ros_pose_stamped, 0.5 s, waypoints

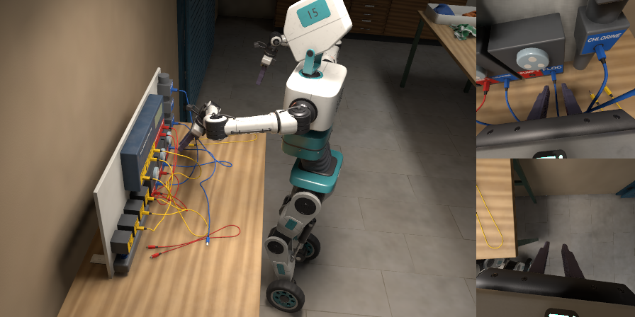R 415 -439 191, 25 3 -97, 10 -100 0, 32. L 594 158 76, 53 15 -83, 27 -96 0, 32. Base. Camera -196 1679 1274, 25 -76 -59, -93 -35 6
right_pose: {position: {x: 0.4152, y: -0.4394, z: 0.1910}, orientation: {x: -0.991, y: -0.049, z: -0.124, w: 0.006}}
right_gripper: {position: 0.0320}
left_pose: {position: {x: 0.5941, y: 0.1579, z: 0.0758}, orientation: {x: -0.949, y: -0.132, z: -0.285, w: 0.039}}
left_gripper: {position: 0.0318}
base: {forward: 0.0000, left: 0.0000, turn_left: 0.000}

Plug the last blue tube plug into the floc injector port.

right_pose: {position: {x: 0.4151, y: -0.4390, z: 0.1912}, orientation: {x: -0.991, y: -0.048, z: -0.121, w: 0.008}}
left_pose: {position: {x: 0.5153, y: 0.1685, z: 0.1084}, orientation: {x: -0.941, y: -0.181, z: -0.279, w: 0.053}}
left_gripper: {position: 0.0068}
base: {forward: -0.0006, left: -0.0002, turn_left: 0.000}
